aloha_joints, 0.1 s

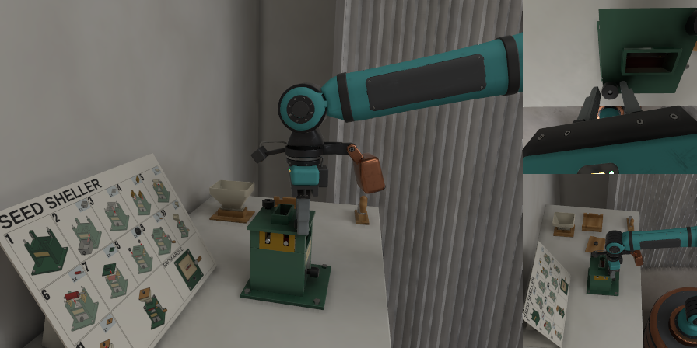R joints 17 -7 110 0 78 167, 553 -153 162, -1 0 -100, -7 -100 0, 36. Camera 659 549 446, -4 -97 -25, -100 4 1
[0.301, -0.125, 1.920, -0.002, 1.355, 2.911, 0.33]

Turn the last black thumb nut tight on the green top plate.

[0.301, -0.125, 1.920, -0.005, 1.356, 2.720, 0.33]
